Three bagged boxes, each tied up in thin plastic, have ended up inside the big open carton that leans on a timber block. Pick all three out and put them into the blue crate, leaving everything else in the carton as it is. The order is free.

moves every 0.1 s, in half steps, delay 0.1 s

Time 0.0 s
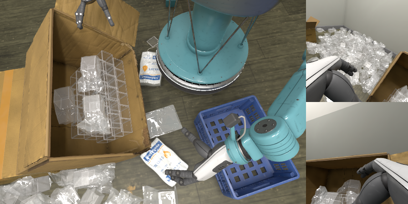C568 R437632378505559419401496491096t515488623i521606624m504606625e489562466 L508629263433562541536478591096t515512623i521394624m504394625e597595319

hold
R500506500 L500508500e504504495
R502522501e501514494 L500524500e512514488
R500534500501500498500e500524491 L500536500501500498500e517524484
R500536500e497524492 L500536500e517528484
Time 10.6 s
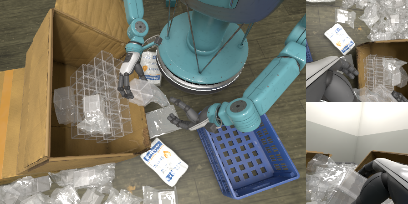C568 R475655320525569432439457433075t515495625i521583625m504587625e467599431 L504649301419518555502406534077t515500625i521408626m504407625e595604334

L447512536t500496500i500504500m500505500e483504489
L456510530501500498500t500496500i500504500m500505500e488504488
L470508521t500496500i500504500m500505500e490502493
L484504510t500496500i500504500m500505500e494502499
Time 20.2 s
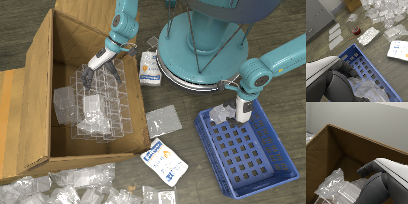C568 R441655327495590457406481473096t515488623i521606624m504607625e473602425 L564679304488597522469475592040t514484624i521433625m504425625e620590342

R459528493510518498500 L518600500494502495500e454532498
R455538491509516500500 L513608502495500496500e444536491
R458542490507512499500 L512608499
R465538494504508500500 L510606498498500499500
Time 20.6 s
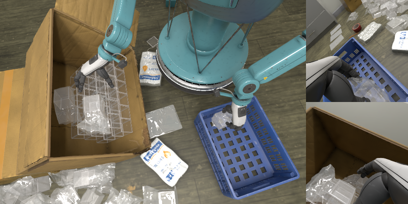C568 R432662326491593464403484484096t515488623i521606624m504607625e472604417 L568701304493598519469480593040t515484624i521433625m504425625e608598340

R478526496503504499500 L509596500
R490512497 L506578501499500497500
L506558501499500497500
L504540502
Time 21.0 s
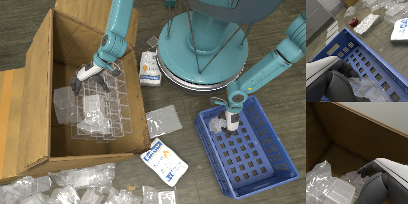C568 R428667325490594466402485486096t515488623i521606624m504607625e470605414 L569721304494598518470481593040t515484624i521433625m504425625e592604336

L502524501
L500510500
hold
hold
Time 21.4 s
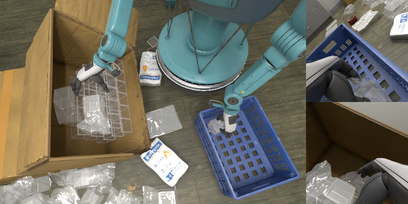C568 R428667325490594466402485486096t515488623i521606624m504607625e470605414 L570724304494598518470481593040t515485624i521433625m504425625e588605334

R491524491500502500500 Lt502476495i500514496m500510497
R480548481501504498500 Lt501492499i500505499m500503499
R476562477 Lt500501500i500499500m500499500
R480562477499502497500 Lt500501500i499498500
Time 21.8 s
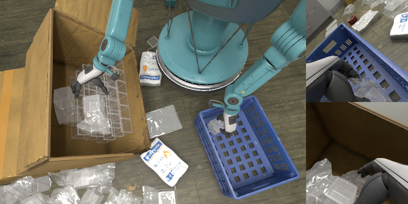C568 R426673323490594467402486488096t515488623i521606624m504607625e469606407 L570724304494598518470481593042t515486624i521433625m504425625e588605334

R486556480 Lt500501500i500498500m500498500
R492548480 Lt500501500i500498500m500498500
R495538487 Lt500504500i500493500m500495500
R498528490 Lt500507500i500485500m500490500
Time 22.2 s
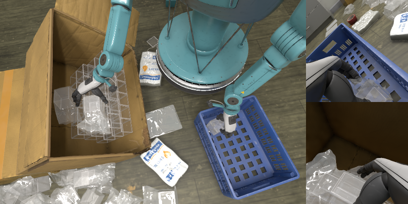C568 R423685318491594466402486488096t515488623i521606624m504607625e467606397 L570724304494598518470481593047t515488625i521430625m504422626e588605334

R498516495 Lt500505500i500485500
Lt500502500m500495500
Lm500499500
hold
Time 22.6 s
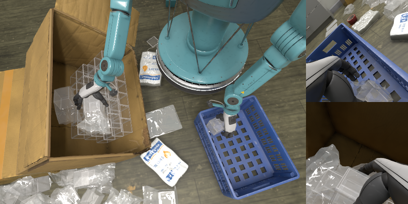C568 R423688317491594466402486488096t515488623i521606624m504607625e467606395 L570724304494598518470481593065t515493625i521414625m504414626e588605334

hold
Rt500510501i500495501m500495500 L503476495t500505500i500494500m500494500
L503446490t500511500i500489500m500489500e574480523
Rt500503501i500495501m500494500 L504420487502500501500t500515500i500488501m500485500e596468523
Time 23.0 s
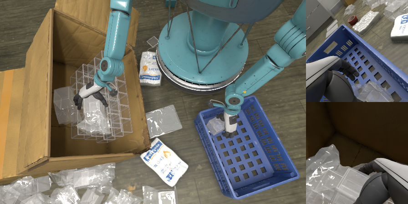C568 R423688317491594466402486488093t516494624i521602625m504603625e467606395 L570718303494598518469482593076t515498625i521408626m504408626e595603337

Ri500494500m500494500 L501404485505500504500t500512499i500488499m500488500e596462514
Rm500494500 L491400487510496512500e589458501
Ri500495500m500494500 L481402489514494518500e577460489
Ri500495500m500495500 L473406491518492522500e567462477
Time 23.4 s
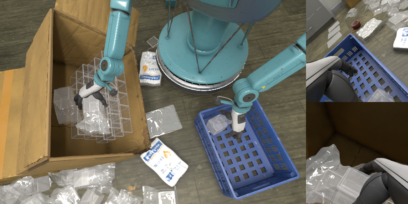C568 R423688318491594466402486488089t516492624i521595625m504595625e467606395 L568698300487596523469474591096t515510624i521398625m504396626e614595338

Ri500494500m500495500 L466410492523490525500
Ri500495500m500500501 L461416494524490528500
Ri500495500m500501500 L455424491524490528500
Rt500505501i500498500m500498500 L453434492524490528500
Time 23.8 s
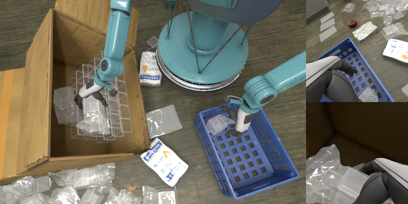C568 R423688318491594466402486488086t515491624i521590625m504594626e467606395 L559680299467587537469453583096t515510624i521398625m504396626e623589332

R502498501t500513503i500494501m500495500 L447442490524490528500
R505482503t500520503i500489500m500493500 L444452492524490528500
R510462507t500520503i500487500m500493500 L440458491524490528500e496498462
R517440511497498501500t500518502i500486500m500492500e504498551 L437462491524490528500
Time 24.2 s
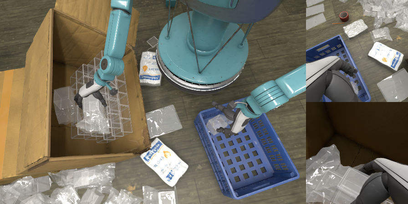C568 R424684318491594466402486488079t515497625i521589625m504593626e468606399 L547669298448571547474434571096t515510624i521398625m504396626e624587324

R522424511496492503500t500516502e498496564 L437464491524490528500
R529416505494484504500i499487500e489494568 L437464491524490528500
R535412502491478505500m500493499e485490566 L438464490523490529500
R547426501490472506500 L437464491523490527500
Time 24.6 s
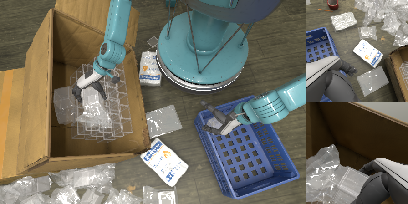C568 R429667319492592462404483479076t515498626i521587626m504591626e466605413 L533660297432550554485419556096t515510624i521398625m504396626e621589319

R556446499488470507500 L436464493523488527500
R567468500487468509500 L436464495524488528500
R577484502487468509500t501516501m500494500 L438466494523490527500
R581490502485466508500 L447472494518492522500
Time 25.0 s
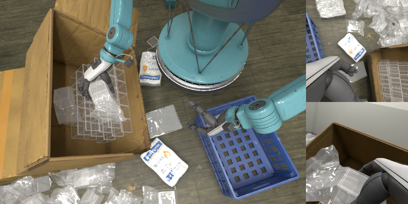C568 R443658319496588453412475460074t515499626i521586626m504590625e467602422 L519652295420526554498409541096t515510624i521398625m504396626e615593317

R580492501485466508500 L462478497514494516500
R580492501488466507500 L479486498509496509500
R580492501488468507500i500488499m500494499 L494496499503498504500
R580492501485468508500
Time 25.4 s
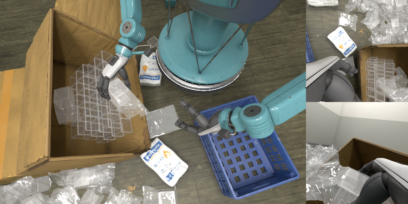C568 R461656319504583444426465443073t515500626i521585626m504589625e469601428 L513648295417516553504406534096t515510624i521398625m504396626e612595317

R577494502485468508500
R564494500488472505500
R548496501493478505500
R526498502496488503500
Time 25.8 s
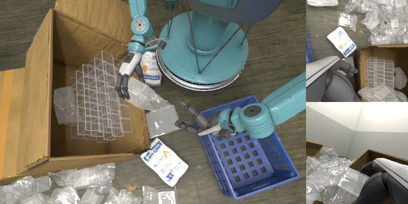C568 R475655319511578439440456433072t515499625i521584625m504588625e471600430 L513648295417516553504406535096t515510624i521398625m504396626e612595317

hold
R500500500
hold
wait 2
L486504511t500495501i500501500m500502500
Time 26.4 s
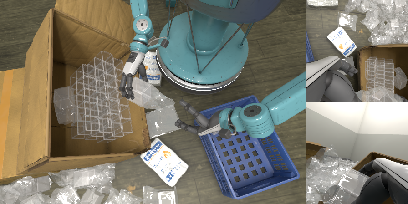C568 R476655319512578439441456432072t515499625i521584625m504588625e471600431 L513648295417516553504406535096t515510624i521398625m504396626e612595317

L468508524t500493501i500503500m500504500
L454512535i500502500
L446512538t500496500i501498499m500504500
L440512540t500496500m500504500
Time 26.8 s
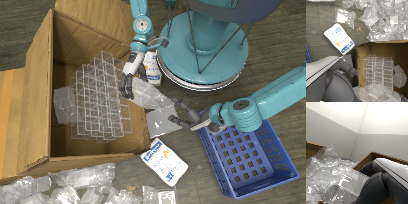C568 R476655319512578439441456432072t515499625i521584625m504588625e471600431 L504650301417516553504406535086t515503625i521405627m504400626e606599321

L444512537t500496500m500504500
L454510531t500496500i500491498m500504500
L464506523t500496500m500504500
L480504513t500497500m500504500
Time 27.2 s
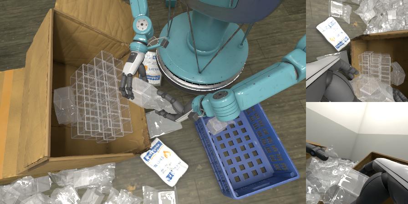C568 R476655319512578439441456432072t515499625i521584625m504588625e471600431 L494652308417516553504406535080t515498625i521400626m504405626e598603324

Lt500497500m500504500
Lt500497500m500505500
Lt500497500m500505500
Lt500497500m500505500
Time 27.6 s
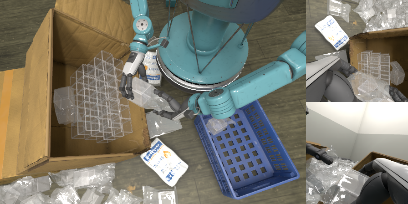C568 R476655319512578439441456432072t515499625i521584625m504588625e471600431 L493653308417516553504406535076t515495625i521398625m504411626e597603325

Lt500501500m500505500
Lt500502500m500505500
Lm500505500
Lt500489500i500504501m500502499
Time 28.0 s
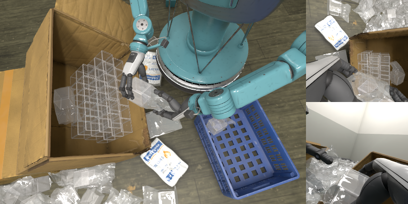C568 R476655319512578439441456432072t515499625i521584625m504588625e471600431 L494653308417516553504406535075t515497625i521398625m504416626e597603325

Lt501476499i500512503m500504499
Lt502468496i499517503m500508498
Lt502474497m500512498
L500500500501500498500t502477496i500510500m500518497
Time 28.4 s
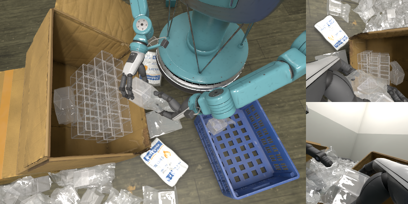C568 R476655319512578439441456432073t516499625i521584625m504588625e471600430 L493652308417516553505406535059t515486625i520413629m504411626e598603325

Lt502477495i500509499m500521496
hold
R500498500m501496501 Lt502475496i500507500
hold
Rt500509501i500494500m500497500
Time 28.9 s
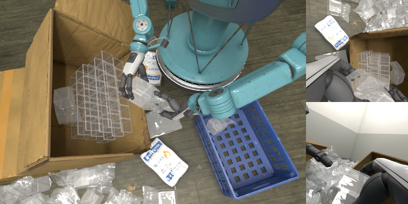C568 R476655319512578439441456432077t516496625i521586625m504590626e471600430 L493652308417516553504406535059t515488624i521415628m504413625e597603325

Rt500501500i500499500m499499499
Rt500500501i500499500m499500499
Rt500500501i500501500m500501500
Rt500501501i500501500m500501500 Lt502474495i500508499m500521497
Rt500502501i500501500m500502500
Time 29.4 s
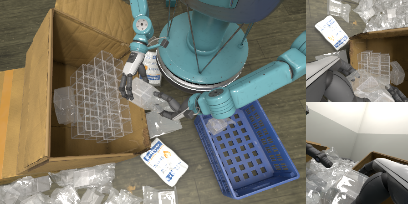C568 R476655319513578439441456432085t516491624i521589625m504593625e471600431 L493652308417516553504406535055t516485625i521417628m504415625e597603325

Rt500498500i500512500m500512500
Rt500497499i500519497m501516499
Rt500496499i500517496m501512499 L500500500t500474494i500509499m501520496
Ri500506499m500504500
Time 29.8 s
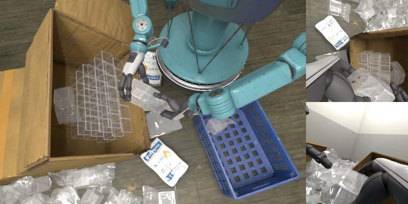C568 R476655319512578439441456432096t516488623i521609623m504608625e471600431 L494653308417516553504406534049t517483624i521419627m503419626e597603325

Rt500499500i500499501m500499501
Rm500498500
Rm500499500
R499498502 L503500499t498474493m502518495
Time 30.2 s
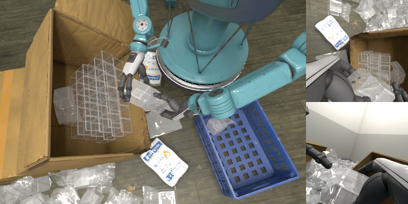C568 R476655319512578439441456432096t516488623i521606624m504606625e471600431 L494653308417516553504406534049t517483624i521419627m503419626e597603325

R498490508 L516496490498500499500
R497478516 L537492476495502496500
R494468526 L561490467492504489500
R490460535500502500500 L578490467487506485500
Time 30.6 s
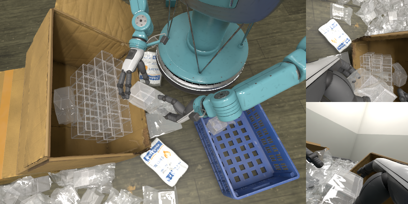C568 R475650323512578439441456432096t516488623i521606624m504607625e470598435 L501652304418521554500407538048t517482624i521419627m504419626e603601322

R482464536503504499500 L587494478483508480500
R472480531505508498500 L589504497479510474500
R462498524507514499500 L587510509477510471500
R455512520510518498500 L586512516476510472500
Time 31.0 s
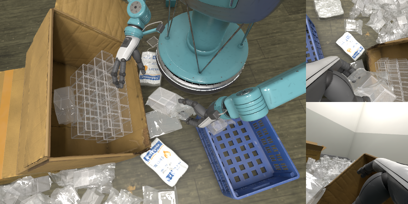C568 R469646329509580441437459434096t516488623i521606624m504607625e467593441 L520653302428543554487415551048t517482624i521419627m504419626e616594321

R449520517513520497500 L584512515476510472500t497475494i499508499m501519495
R446522516514520498500 L584514515477510471500
R446522516514520498500 L585516517477510471500
R447522516513520497500 L585516517477510471500e540464518
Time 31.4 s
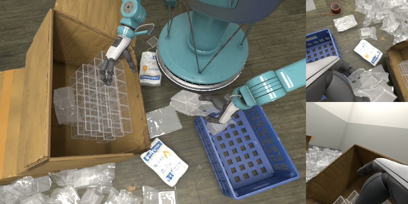C568 R458650333503585448427466440096t516488623i521606624m504607625e464593441 L539656305443566548475430567048t515482624i521419627m504419626e625587326

R447522516513520497500 L585518517475510470500
R446524516513520495500 L585522517475510470500
R446524516515520496500 L585526517476510472500
R447522516514520498500 L587530518477510471500
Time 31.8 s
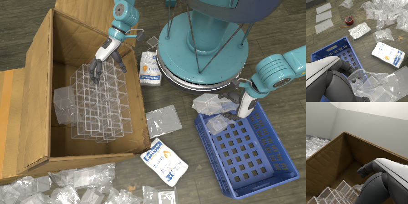C568 R446656337499590456418474449096t516488623i521606624m504607625e461594439 L558661308462584538467450580048t515483624i521420627m504419626e632580331

R447522516514520498500 L587532518477510471500
R446522516513520497500 L586532520475510470500e513480533
R446522514513520497500 L584532519475510470500e508484533
R446522514514520498500 L583534516476510472500
